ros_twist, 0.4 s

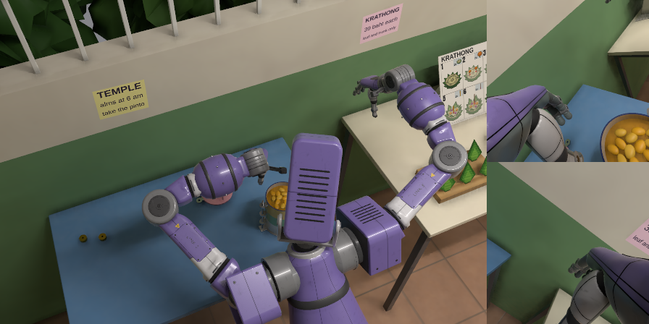R 544 -466 294, 0 0 -100, 100 0 0, 96, tips 15 -12 123, 21 106 124, 4 106 125, -13 107 122. L 458 -27 233, 1 -1 -100, -89 45 -2, 52, tips 15 -15 125, 24 -84 126, 6 -82 125, -10 -40 66. Base. Camera -403 379 1502, 57 -23 -79, -40 -92 -2

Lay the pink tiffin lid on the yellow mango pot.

right_twist: {linear: {x: 0.000, y: 0.000, z: 0.000}, angular: {x: 0.00, y: 0.00, z: 0.00}}
right_gripper: {position: 0.096}
right_thumb: {thumb_x: 0.000, thumb_y: 0.000, thumb_z: 0.000}
right_index: {index_x: 0.000, index_y: 0.000, index_z: 0.000}
right_middle: {middle_x: 0.000, middle_y: 0.000, middle_z: 0.000}
right_ring: {ring_x: 0.000, ring_y: 0.000, ring_z: 0.000}
left_twist: {linear: {x: 0.140, y: 0.110, z: -0.117}, angular: {x: 0.02, y: 0.02, z: -0.91}}
left_gripper: {position: 0.044}
left_thumb: {thumb_x: 0.000, thumb_y: -0.006, thumb_z: -0.001}
left_index: {index_x: 0.001, index_y: 0.010, index_z: -0.001}
left_middle: {middle_x: 0.000, middle_y: 0.009, middle_z: -0.001}
left_ring: {ring_x: 0.000, ring_y: 0.000, ring_z: 0.000}
cmd_vel: {linear: {x: 0.000, y: 0.000}, angular: {z: 0.000}}
